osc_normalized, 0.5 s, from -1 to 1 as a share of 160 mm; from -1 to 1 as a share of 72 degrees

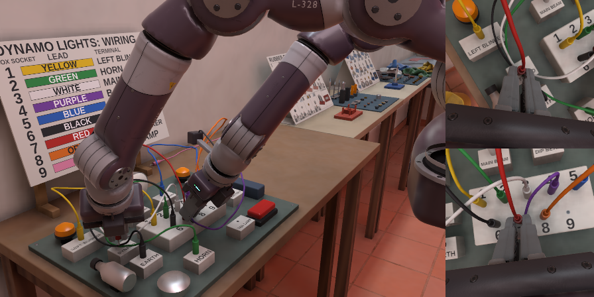R 530 182 67, 57 1 -82, 2 -100 0, 10. L 565 337 82, 43 -36 -83, -63 -78 1, 10. Base. Camera 39 727 468, 56 -75 -34, -80 -60 0

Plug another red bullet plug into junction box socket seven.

[0.002, 0.000, -0.001, 0.000, 0.000, 0.000, 1.00, 0.025, 0.088, -0.048, 0.000, 0.000, 0.000, 1.00, 0.000, 0.000, 0.000]
